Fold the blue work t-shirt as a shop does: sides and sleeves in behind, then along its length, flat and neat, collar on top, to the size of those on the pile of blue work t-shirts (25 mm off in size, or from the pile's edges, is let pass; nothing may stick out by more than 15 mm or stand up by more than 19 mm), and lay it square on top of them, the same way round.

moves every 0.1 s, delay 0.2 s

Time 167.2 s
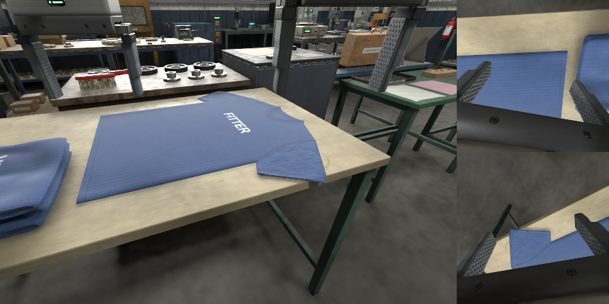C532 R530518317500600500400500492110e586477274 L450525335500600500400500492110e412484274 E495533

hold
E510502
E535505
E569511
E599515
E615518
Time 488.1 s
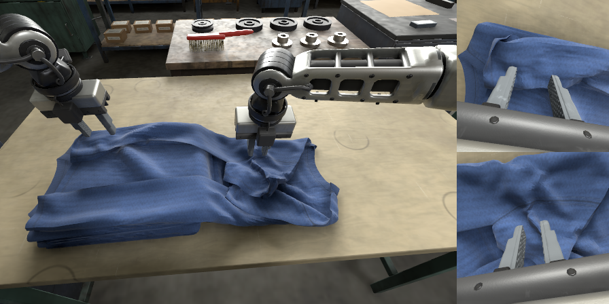C548 R517597337499599514600500504019e584531304 L427586345499598518599499511045e384518280 E500549

R512500472 L535500510
R508500480 L526500507
R505502487500500499497 L516502504
R502508494 L507507502
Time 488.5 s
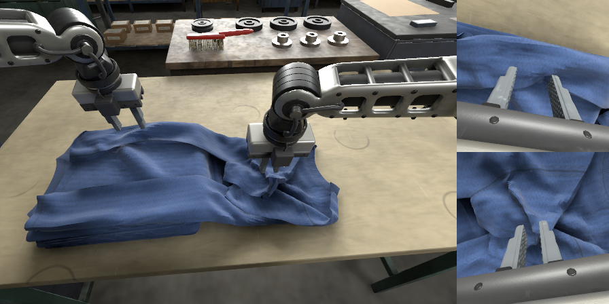C548 R522596324499599514600500504019e592530300 L443586350499598517599499511045e394516291 E500549

R500515498 L502512500
R500522500 L500517497
R500525500 L500520496
R500524500e496510501 L499519496
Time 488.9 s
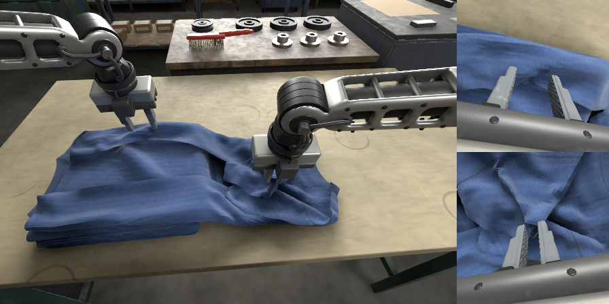C548 R524599320500599514600500504016e594532299 L448588351499598518599499511045e397517294 E500549

R500520501e497506501 L499516496
R500512500e499505500 L500509498
R500502500 L500502499
R500488500 L500493499
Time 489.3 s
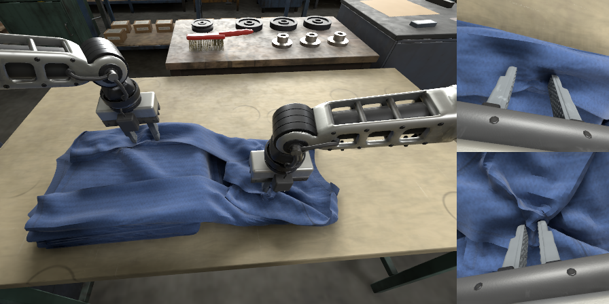C548 R524610320500599514600500504016e592537299 L448597349499598518599499511045e397520294 E500549

R500475500 L500481499
R500467500 L500474500
R501467500500500500505 L500474500
R505473504 L502479503
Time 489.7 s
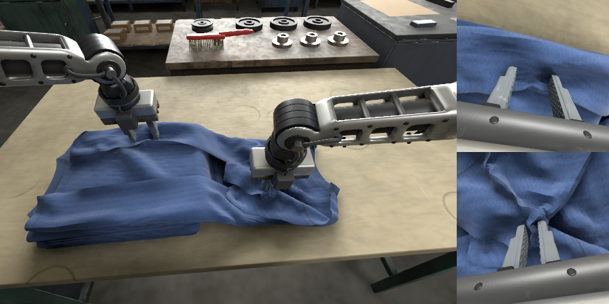C548 R524605320500599514600500504016e593534299 L448593349499598518599499511045e396519293 E500549

R509479509500500500507 L504483507
R513479513 L506483509
R516477514500500500505 L507481510
R514478513 L506483509e510489505
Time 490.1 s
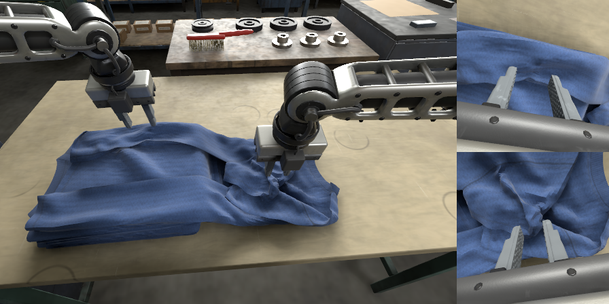C548 R526593322500599514600500504028e596529298 L449583351499598518599499511045e397515293 E500549

R512482511 L504486508e508492504
R506490506 L502492505e504497502
hold
R500500500 L500500500
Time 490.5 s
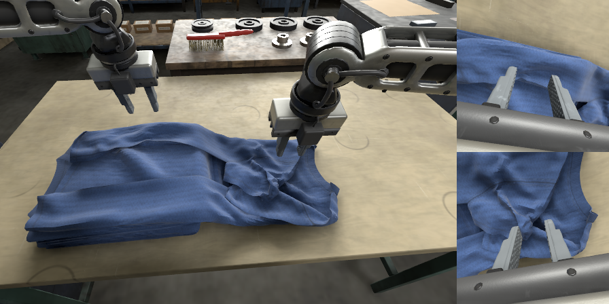C548 R532583328500599514600500504033e600524295 L451576354499598517599499511045e400512295 E500549

hold
R501500501 L500502500
R505501506e501498499 L500510504
R510502512500499499504e500496499 L499519509
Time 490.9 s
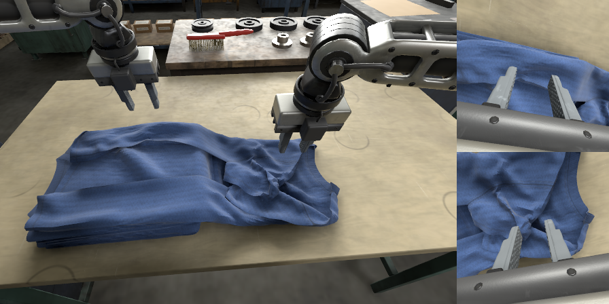C548 R532583328500599514600500504033e600524295 L451575355499598518599499511045e401511295 E500549

R514504517500499498500e501500499 L499526511
R515505520500499497503e502502499 L500528509
R517505522501499497500 L500527505
R518506523501499496504 L500525501
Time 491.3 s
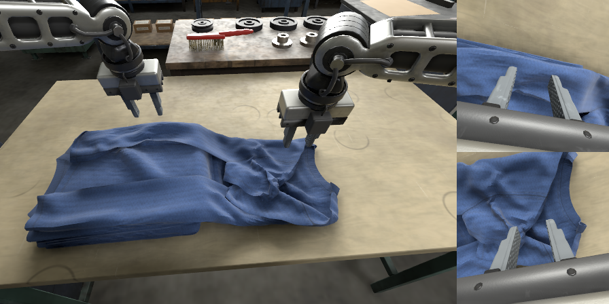C548 R537584334502599514600498505040e601524294 L451584358499598517599499511045e403515297 E500549

R518508523501499496500 L500521499
R517509523501498496500 L500517498
R517510523501498496500 L500512497
R516511522501499496503 L500508496
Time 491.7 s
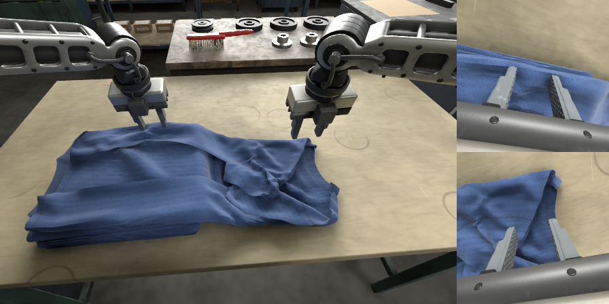C548 R545587344507599515599492507044e600525294 L451594359499598517599499511045e404520299 E500549

R514513519501499497500 L500504498
R512513517502499497500 L500502498
R510512515501500497500 L500494498
R508512513501500497500 L500484498
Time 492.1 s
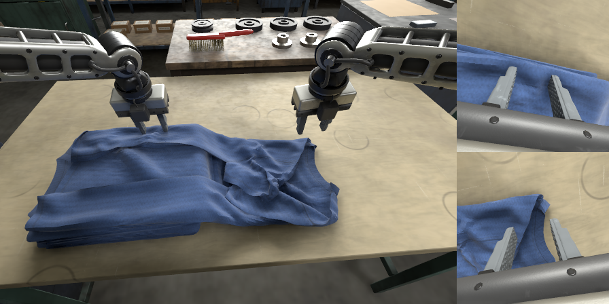C548 R552592353512598516599487509047e598527296 L451597358499598518599499511045e403521299 E500549

R506510511501499497500 L500478500
R505508508501499498503 L500478500
R503505504 L500487500
L500496500
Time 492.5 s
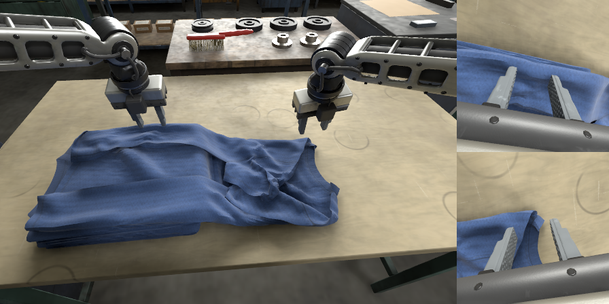C548 R555597359516597518598482510048e596529298 L451590358499598518599499511045e403519298 E500549

hold
hold
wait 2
L504495495500500499500
L509489490500500498500
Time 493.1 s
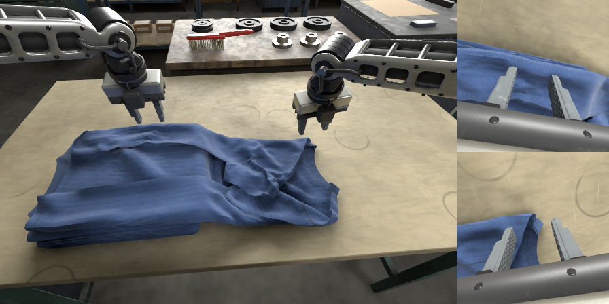C548 R556598359516597518598482510050e595530298 L451588358499598518599499511045e402518298 E500549

L512486487500500498500
L514486486500500498500
L516485484500500497500
L518484483500500497500
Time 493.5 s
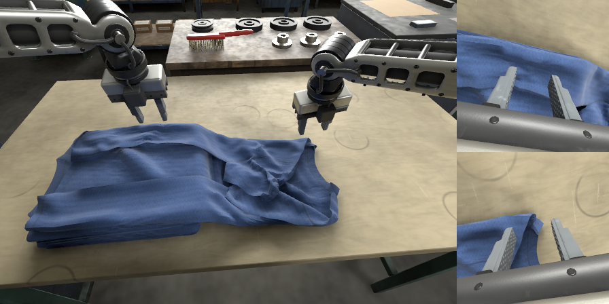C548 R556598359516597518598482510050e596530298 L455583353502598518599496511045e401516297 E500549

L520485482500500497500e501489498
L522487481500500497500
L524491480500500496500
L526495480500500496500
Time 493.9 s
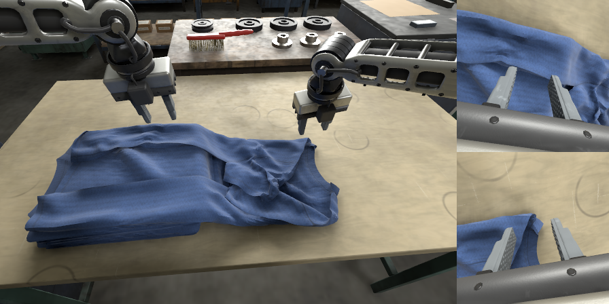C548 R556598359516597518598482509050e596530298 L463576346506598518599492511045e401512295 E500549

L529498479499500496500
L532500479499500496500
L534502478499501496500
L536502478499501496500
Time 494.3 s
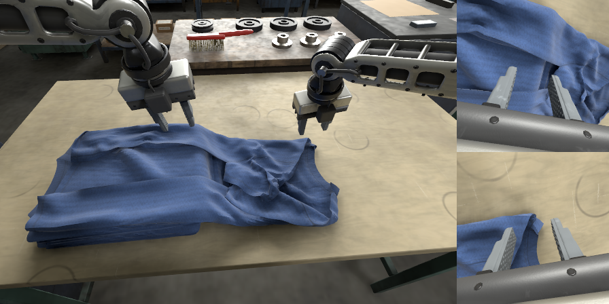C548 R556598359516597518598482510050e595530298 L476574336512598518598486511045e403510296 E500549

L538501478500500495500e521496510
L540502478500500495500e523495510
L541503479499500495500
L542503480499500495500
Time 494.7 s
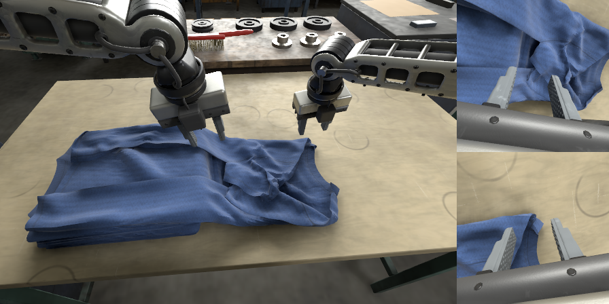C548 R556598359516597518598482510050e595530298 L492575326518597517597479511045e411509301 E500549

L542503482499500495500
L541504483499500496500
L539505484500501496500
L538505486500501496500
